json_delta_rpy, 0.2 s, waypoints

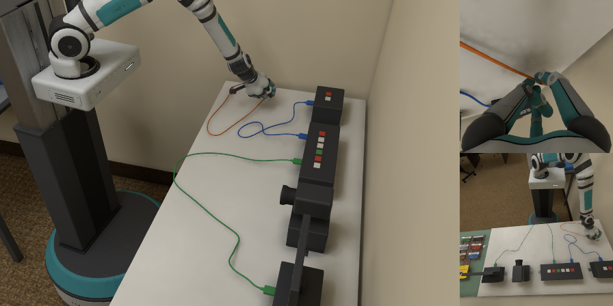R 566 478 44, 29 51 -81, 39 71 59, 39, tips 0 28 100, 8 -3 147, 20 28 147, -12 16 147, -9 -4 148. Base. Camera 970 -944 1012, -28 70 -66, 93 37 0

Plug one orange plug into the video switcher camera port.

{"arm": {"position": {"x": 0.3, "y": -4.8, "z": 5.5}, "rotation": {"roll": -0.4, "pitch": 0.0, "yaw": -0.4}, "thumb": {"thumb_x": 0.0, "thumb_y": -0.4, "thumb_z": -0.4}, "index": {"index_x": -18.9, "index_y": -0.4, "index_z": -11.9}, "middle": {"middle_x": 0.1, "middle_y": 0.1, "middle_z": -0.1}, "ring": {"ring_x": 0.1, "ring_y": -0.2, "ring_z": 0.2}, "little": {"little_x": 10.0, "little_y": 2.7, "little_z": -5.5}}}
